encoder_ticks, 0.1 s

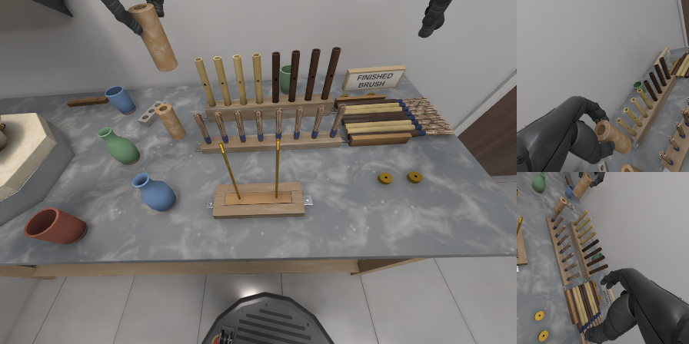R joints 152 49 -91 101 104 -79 7, 536 -179 259, 18 -17 -97, 70 71 1, 83, tips 15 -3 124, 24 96 126, 7 96 126, -10 40 66, -21 39 60. L joints 149 59 -91 97 94 -76 27, 585 267 268, 19 -5 -98, -95 25 -19, 32, tips 16 -21 124, 24 -68 125, 7 -69 125, -11 -42 56, -22 -42 51. Torso joints 81. Base. Camera 251 14 359, 54 16 -83, 18 -98 -7
3774,2601,1015,3200,3231,1150,2128,83,15,-3,124,24,96,126,7,96,126,-10,40,66,-21,39,60,3748,2717,1010,3154,3114,1188,2357,32,16,-21,124,24,-68,125,7,-69,125,-11,-42,56,-22,-42,51,81,0,0,2048

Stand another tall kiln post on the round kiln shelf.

3775,2601,1015,3201,3231,1149,2128,83,15,-2,124,24,95,126,6,95,126,-10,40,66,-21,39,60,3748,2718,1011,3155,3115,1188,2357,17,16,-36,121,23,-61,123,6,-62,123,-10,-42,56,-22,-42,51,81,-1,18,2110
